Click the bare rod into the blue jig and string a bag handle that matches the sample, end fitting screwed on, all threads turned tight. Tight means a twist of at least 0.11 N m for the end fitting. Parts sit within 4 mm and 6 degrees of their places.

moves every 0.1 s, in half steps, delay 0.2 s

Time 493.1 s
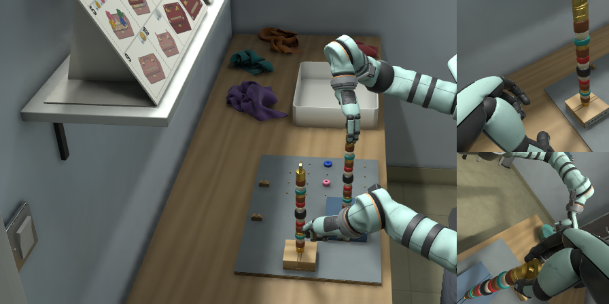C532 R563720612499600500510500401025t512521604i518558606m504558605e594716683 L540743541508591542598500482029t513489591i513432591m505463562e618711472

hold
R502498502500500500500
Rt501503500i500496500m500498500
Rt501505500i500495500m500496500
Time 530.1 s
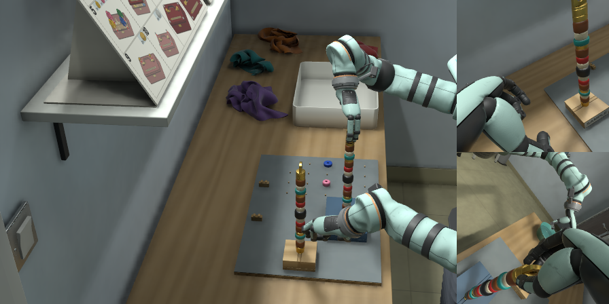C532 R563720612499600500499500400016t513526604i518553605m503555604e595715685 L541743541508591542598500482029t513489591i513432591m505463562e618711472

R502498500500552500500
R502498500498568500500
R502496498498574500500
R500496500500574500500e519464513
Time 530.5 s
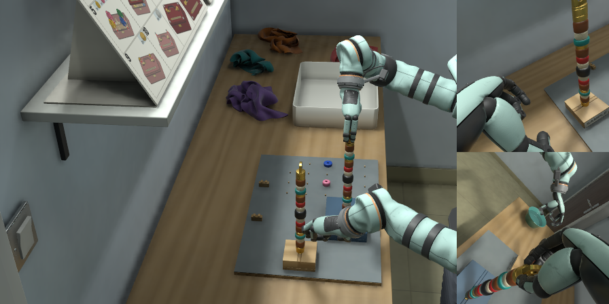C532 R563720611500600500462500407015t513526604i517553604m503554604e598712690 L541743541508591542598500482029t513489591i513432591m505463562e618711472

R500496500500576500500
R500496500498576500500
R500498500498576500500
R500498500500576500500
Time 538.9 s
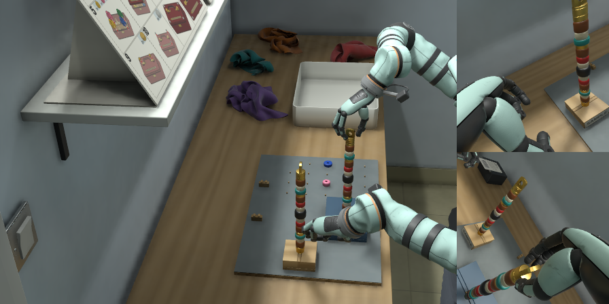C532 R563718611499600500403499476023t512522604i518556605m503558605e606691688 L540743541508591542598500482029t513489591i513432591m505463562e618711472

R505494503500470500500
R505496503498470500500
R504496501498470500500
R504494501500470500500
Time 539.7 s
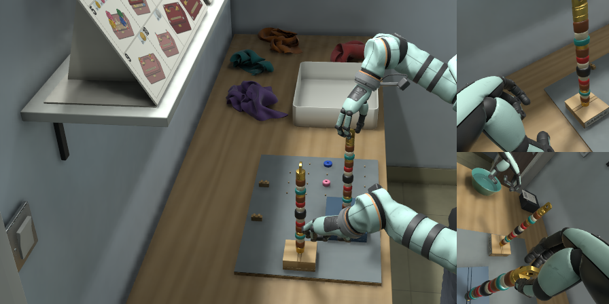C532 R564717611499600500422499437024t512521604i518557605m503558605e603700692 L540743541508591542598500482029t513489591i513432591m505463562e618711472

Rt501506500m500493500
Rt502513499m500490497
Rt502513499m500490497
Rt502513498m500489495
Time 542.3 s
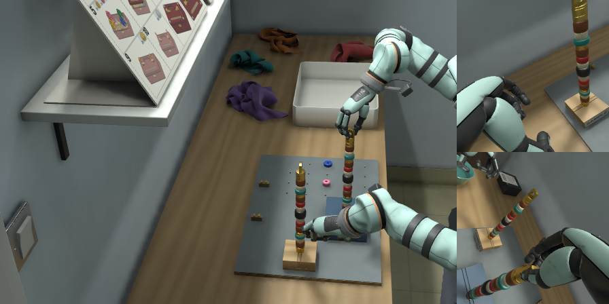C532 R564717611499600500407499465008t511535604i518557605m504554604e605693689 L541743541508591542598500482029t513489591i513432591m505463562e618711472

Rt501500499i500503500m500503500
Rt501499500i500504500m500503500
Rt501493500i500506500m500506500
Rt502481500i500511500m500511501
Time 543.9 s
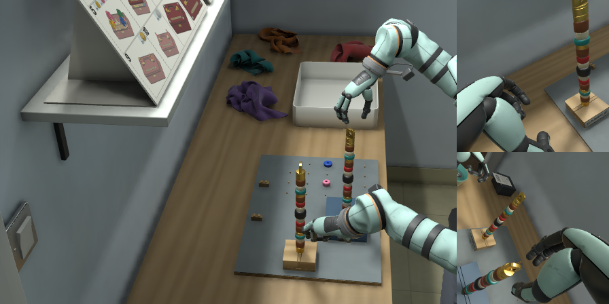C532 R566707616499600500405499468036t513515605i518564605m504564605e609688690 L540743541508591542598500482029t513489591i513432591m505463562e618711472

R559500586500506500500
R559500586502508498500
R557500585
R546500571502504498500
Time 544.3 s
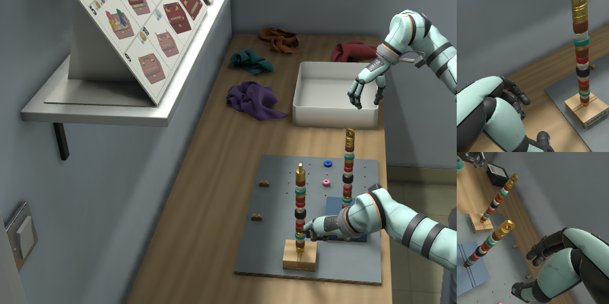C532 R579708636499600500404498473036t513515605i518564605m504564605e626691709 L541743541508591542598500482029t513489591i513432591m505463562e618711472

R533502555502504498500
R518500529
R506498509
hold
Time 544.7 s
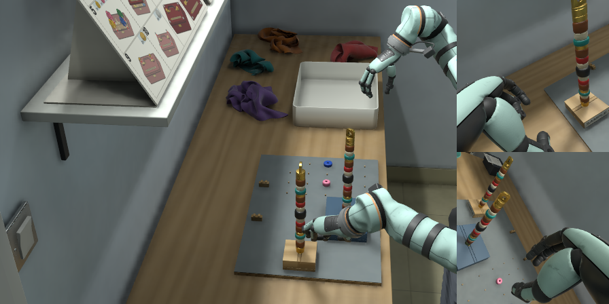C532 R586709648499600500403499475036t513515605i518564605m504564605e636694716 L541743541507591542598500482029t513489591i513432591m505463562e618711472

hold
hold
hold
hold
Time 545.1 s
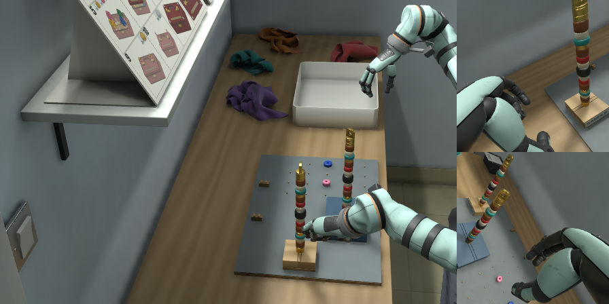C532 R586709648500600500403500475036t513515605i518564605m504564605e637694716 L540743541508591542598500482029t513489591i513432591m505463562e618711472

hold
hold
hold
hold
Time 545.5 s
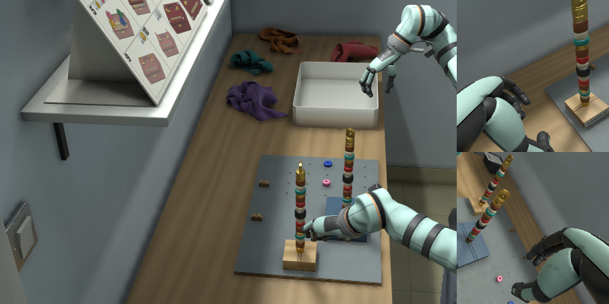C532 R586709648500600501403500475036t513515605i518564605m504564605e637694716 L541743541508591542598500482029t513489591i513432591m505463562e618711472

hold
hold
hold
hold
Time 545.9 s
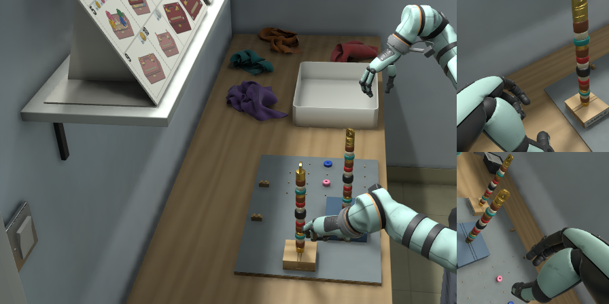C532 R586709648500600501403500475036t513515605i518564605m504564605e637694716 L541743541508591542598500482029t513489591i513432591m505463562e618711472

done
